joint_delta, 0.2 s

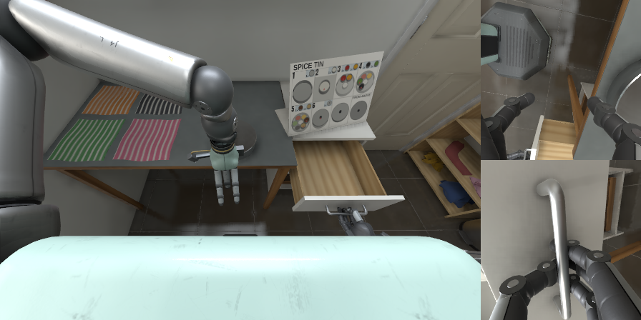R joints 10 77 -111 106 77 -11 -116, 300 -449 678, 89 1 -46, -46 0 -89, 0, tips 0 -2 140, 23 -4 145, 0 8 147, -23 -4 145. L joints 112 18 -106 127 -71 12 25, 369 43 901, -1 1 -100, 99 11 -1, 66, tips 0 43 145, 23 -102 129, 0 -41 147, -23 -102 129. Torso joints 663. Base. Head 0 58. Camera 123 -2 1375, 53 0 -85, 0 -100 0

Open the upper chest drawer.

R491499495501511504496500t500524481i500493497m500479490r500495498 L500500500501500500501501t500501500i500500500m500499500r500500500 E501500
